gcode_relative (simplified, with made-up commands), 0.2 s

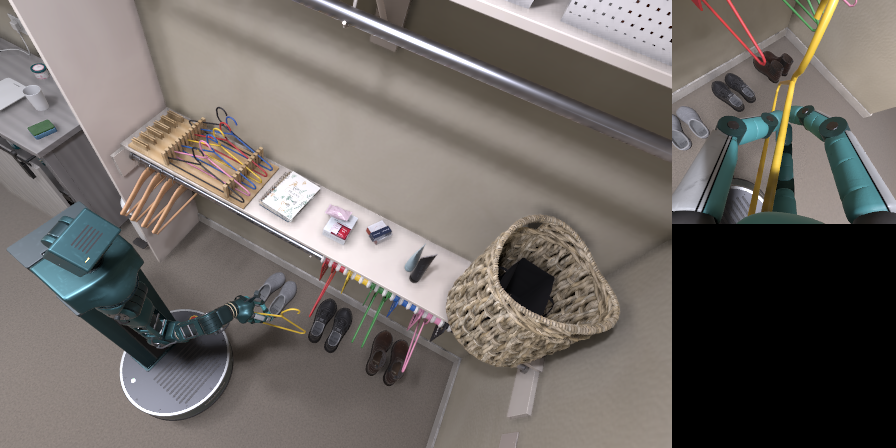R 368 293 891, 60 47 -65, 53 -84 -12, 3, tips 0 -5 150, 9 5 155, -11 6 154. Base. Camera 705 -60 2320, -22 51 -83, 81 58 14

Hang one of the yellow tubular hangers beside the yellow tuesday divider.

G91 G1 X0.0 Y0.0 Z0.0 A0.0 B0.0 C0.0 S0.4
M100 (base) 10.5 0.0 0.0
